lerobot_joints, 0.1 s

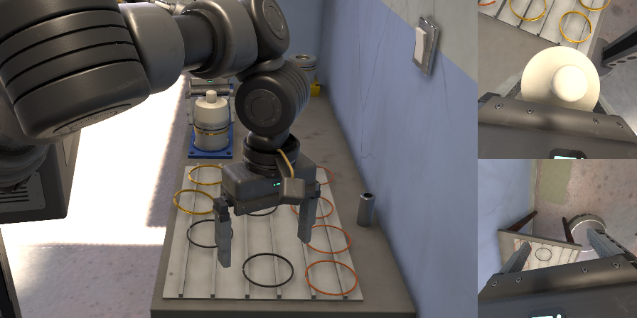R joints 149 51 -137 120 -77 30 -138, 419 -402 271, 0 0 -100, -97 -26 0, 110. L joints 108 68 -126 95 -54 37 -151, 465 421 86, -2 -57 -82, -100 3 0, 109. Torso joints 691. Base. Camera 270 -943 700, 17 86 -47, 98 -19 2
{"right_j1.pos": 149.4, "right_j2.pos": 51.4, "right_j3.pos": -136.9, "right_j4.pos": 120.1, "right_j5.pos": -77.1, "right_j6.pos": 30.5, "right_j7.pos": -137.7, "right_grip.pos": 100, "left_j1.pos": 108.4, "left_j2.pos": 68.3, "left_j3.pos": -125.8, "left_j4.pos": 94.6, "left_j5.pos": -54.4, "left_j6.pos": 36.8, "left_j7.pos": -150.5, "left_grip.pos": 99, "t1.pos": 690.6, "forward.pos": 0.0, "left.pos": 0.0, "turn_left.pos": 0.0}

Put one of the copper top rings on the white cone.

{"right_j1.pos": 149.3, "right_j2.pos": 51.5, "right_j3.pos": -136.9, "right_j4.pos": 120.1, "right_j5.pos": -77.1, "right_j6.pos": 30.4, "right_j7.pos": -137.8, "right_grip.pos": 100, "left_j1.pos": 111.4, "left_j2.pos": 68.8, "left_j3.pos": -125.0, "left_j4.pos": 95.4, "left_j5.pos": -57.6, "left_j6.pos": 37.7, "left_j7.pos": -150.1, "left_grip.pos": 99, "t1.pos": 690.8, "forward.pos": -0.1, "left.pos": 0.0, "turn_left.pos": 0.0}
